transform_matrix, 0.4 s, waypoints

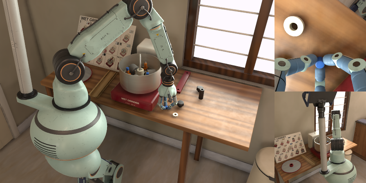R 306 -319 14, -1 0 -100, -2 100 0, 12, tips 0 -15 145, 12 7 144, -12 7 145. Base. Camera -765 -689 979, 71 36 -61, 44 -90 -2
matrix: -1.000 -0.019 -0.005 0.306 -0.019 1.000 0.000 -0.319 0.005 0.000 -1.000 0.014; gripper: 0.012; thumb: 0.000 -0.015 0.145; index: 0.012 0.007 0.144; middle: -0.012 0.007 0.145
base: 0.000 0.000 0.000

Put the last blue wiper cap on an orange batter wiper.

matrix: -1.000 -0.019 -0.006 0.306 -0.019 1.000 0.000 -0.319 0.006 0.000 -1.000 0.033; gripper: 0.000; thumb: 0.000 -0.012 0.143; index: 0.008 0.005 0.142; middle: -0.008 0.004 0.143
